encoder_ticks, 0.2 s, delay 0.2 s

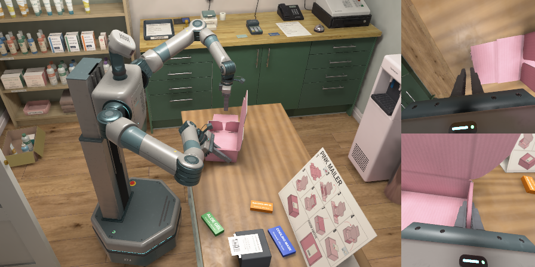R joints 87 33 -106 137 -153 95 -72, 590 -118 23, 77 0 -64, 0 -100 -1, 9. L joints 116 50 -123 114 100 -72 57, 547 293 43, 0 0 -100, -1 -100 0, 14. Torso joints 632. Base. Camera 622 -1347 1192, -11 77 -63, 99 13 -1
3035,2422,841,3603,304,3129,1229,9,3367,2613,647,3348,3187,1229,2701,14,632,0,0,2048

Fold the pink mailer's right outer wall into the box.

3015,2402,773,3598,182,3159,1277,9,3365,2611,647,3343,3188,1230,2699,14,632,0,0,2048
